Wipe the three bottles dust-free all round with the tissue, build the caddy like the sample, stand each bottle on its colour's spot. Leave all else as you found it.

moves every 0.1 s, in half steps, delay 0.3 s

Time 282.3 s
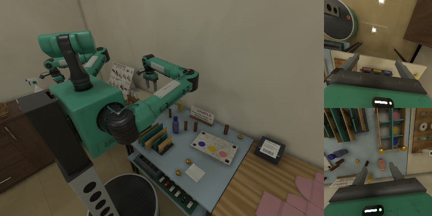C534 R474626496500600498425501566061e530576422 L289625512499600499426500567110e379565532

R537588544501496499500
R537588544501496499500
R537588544503496500500
R539588543503496500500
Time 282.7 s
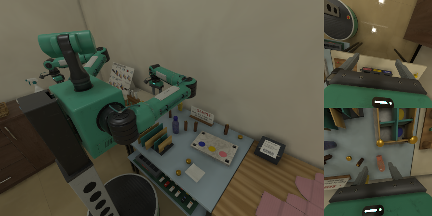C534 R482647506500600499423500564062e529587424 L289625511499600499426500567110e379565532

R536586540
R531574534501498499500
R521556524501496499500
R511534511
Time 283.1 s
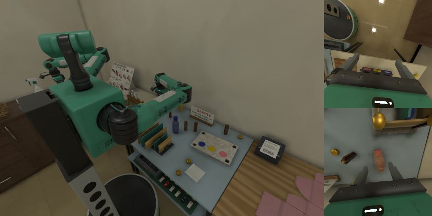C534 R490667516500600499421500561062e524598428 L289625512499600499426500567110e379565532

R504512501
R500502497
hold
hold
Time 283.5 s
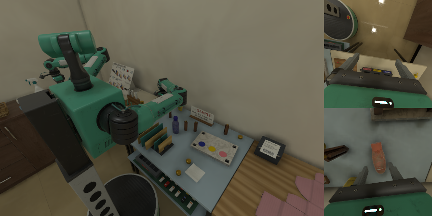C534 R494678521500600500420500560062e518605432 L289625512499600499426500567110e379565532

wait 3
R499494496
hold
R500496494
hold
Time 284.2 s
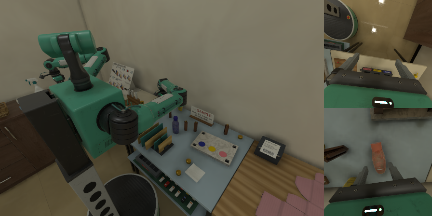C534 R494678521500600500420500560062e518606432 L289625512499600499426500567110e379565532

R500498497
R499500499
R496524499501502501500
R493550501
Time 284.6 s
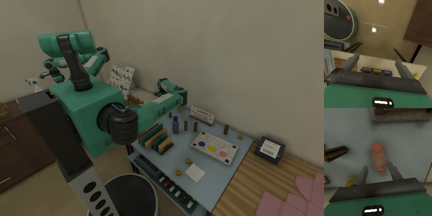C534 R494678521500600500420500560062e518605431 L289625511499600499426500567110e379565532

R494550500
R497534497
R500516497500500500500
hold
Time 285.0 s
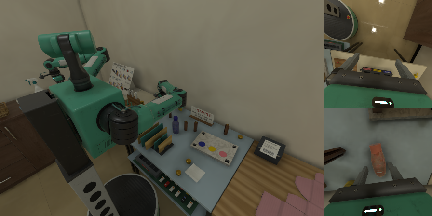C534 R493684521500600500420499560062e517609432 L289625511499600499426500567110e379565532

R500500497
R500498497500500500496
R500498497
R500498497500500500496
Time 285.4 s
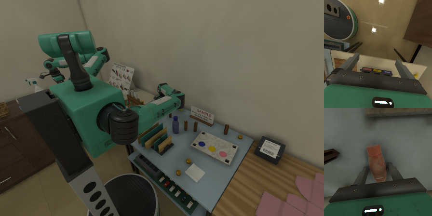C534 R493689521500600500420500561062e515611432 L289625511499600499426500567110e379565532

hold
R499498496500500500496
hold
R500496497500500500496
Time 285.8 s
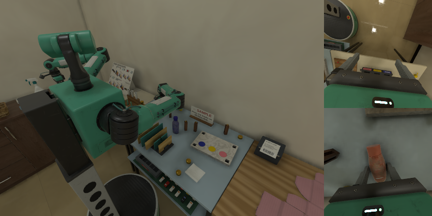C534 R493689522500600500420500561053e515612433 L289625512499600499426500567110e379565532

hold
R500498497500500500496
hold
R500498497501500501496
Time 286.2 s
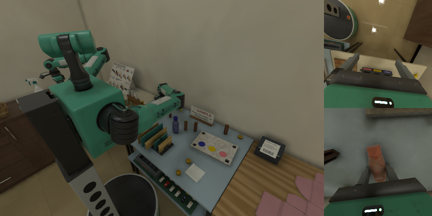C534 R492689521500600500420500561045e515611433 L289625511499600499426500567110e379565532

hold
R500498497500500500496 L500498497
R500498497500500500505
hold
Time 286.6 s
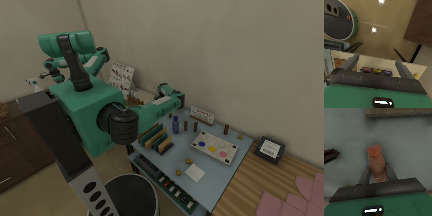C534 R493689521499600500420499561044e515612432 L289625512499600499426500567110e379565532

R500494497
R500462497 L500488494499500504500
R500424494500502500500 L502474493497498511500
R495410477501510507500 L503450492494498520500
R488418459503520517500 L506428489491498531500
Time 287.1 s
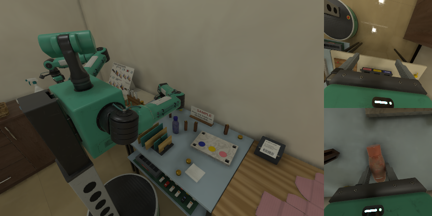C534 R493688521499600500420499561043e515611432 L289625512499600499426500567110e379565532

R483426439501530530500 L519406488489496541500
R477432425499538537500 L530392491491496548500
R473434418497542542500 L541388494492498552500
R472434416492544544500 L550392494495498552500
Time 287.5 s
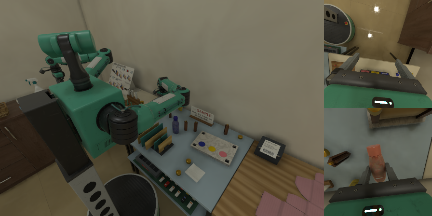C534 R491672517494600501426494567043e524604428 L290616511484599494426492567110e388568532

R472434416489542544500 L557398495498498552500
R470434415487540544500 L564400497501500555500
R472432416484538544500 L569402497502502557500
R472432416481536544500 L574404495506504558500
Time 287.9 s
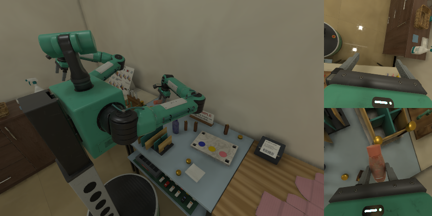C534 R486657501466594506454478586043e540605410 L299592510449585489432468566110e411580526

R473434418479534545500e532514418 L574402495510506560500
R474436422478532544500e527516421 L575400494512508564500
R481448437482524534500e518514438 L572396494515508567500
R485464456487514524500 L571390495516508568500
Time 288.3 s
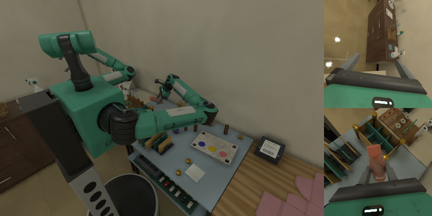C534 R480643483441580509488480597043e550609392 L315570510418556492453441566110e428600515

R489478477491508514500 L569388497516508568500
R494490491496504507500 L569386500514506570500
R496496496 L572386500514504570500
L578388497514504570500
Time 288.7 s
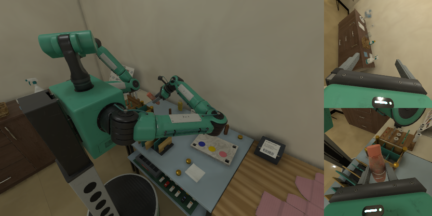C534 R476632469424564512510492599043e554611378 L332548509401510502493420560110e432621506

L585392496514502570500
L593398496514500570500
L603410497513500571500
L610420496513500571500
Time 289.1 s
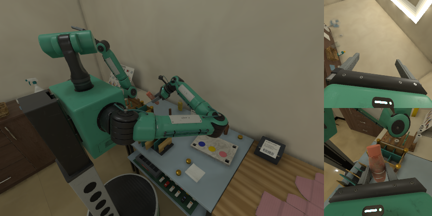C534 R475631468423562513512495599043e555611376 L349524509409459505538422550110e423634507

L619432496512500569500
L626444498510500571460
L630462496512500572460
L633478499512502572460
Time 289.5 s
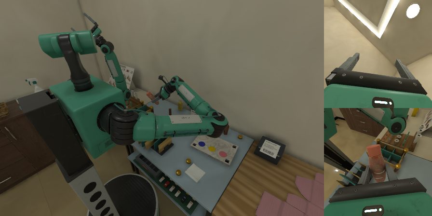C534 R475631468423562513512495599043e555611376 L372504509441419500573447542110e408640512

L634494501509502572476
L633508499509502572500
L632526501506504572500
L627542502503506572500e457492513
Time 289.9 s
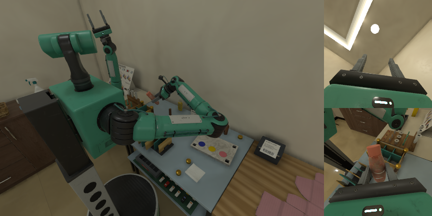C534 R475631468423562513512495599043e555611376 L401496509490401493592488538058e392641518

L623560501502506574500e426482524
L610574502500506572500e422476526
L598586500497510572500e426474521
L591598496495510572500
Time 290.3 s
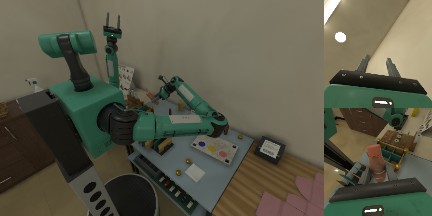C534 R476631468423562513512495599043e555611376 L431502510541410488587535534052e385640520

L575608488490510571500
L561616483485510570500
L547620477482510570500
L536622468481510569500
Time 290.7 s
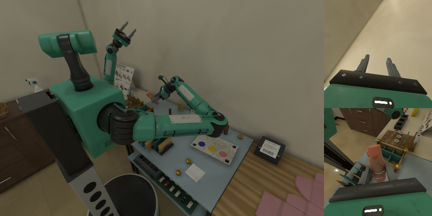C534 R475631468423562513512495599043e555611376 L454522510581443484559576526052e370635525

L525622457478508569500
L516618448476504568500
L508612439476500568500
L502608434476496568500
